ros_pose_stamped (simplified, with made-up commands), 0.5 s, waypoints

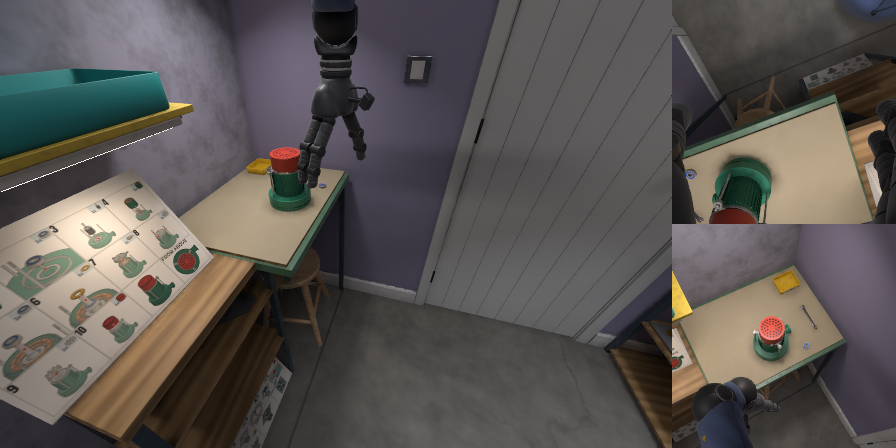R 703 -102 288, 0 0 -100, -63 78 0, 152, tips 0 -92 177, 15 90 178, -15 90 178. Base. Head -8 36. Camera 143 -19 534, 80 -12 -60, -15 -99 0
pose: {position: {x: 0.7028, y: -0.1017, z: 0.2877}, orientation: {x: 0.334, y: -0.942, z: 0.001, w: 0.001}}
gripper: {position: 0.1523}
thumb: {thumb_x: 0.0000, thumb_y: -0.0918, thumb_z: 0.1767}
index: {index_x: 0.0152, index_y: 0.0902, index_z: 0.1782}
middle: {middle_x: -0.0152, middle_y: 0.0902, middle_z: 0.1782}
base: {forward: 0.0000, left: 0.0000, turn_left: 0.000}
head: {pan: -0.147, tilt: 0.632}

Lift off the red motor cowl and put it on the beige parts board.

pose: {position: {x: 0.7021, y: -0.1010, z: 0.2881}, orientation: {x: 0.334, y: -0.943, z: 0.001, w: 0.001}}
thumb: {thumb_x: 0.0000, thumb_y: -0.0917, thumb_z: 0.1767}
index: {index_x: 0.0152, index_y: 0.0901, index_z: 0.1782}
middle: {middle_x: -0.0152, middle_y: 0.0901, middle_z: 0.1782}
base: {forward: 0.0242, left: -0.0465, turn_left: 0.058}
head: {pan: -0.145, tilt: 0.632}
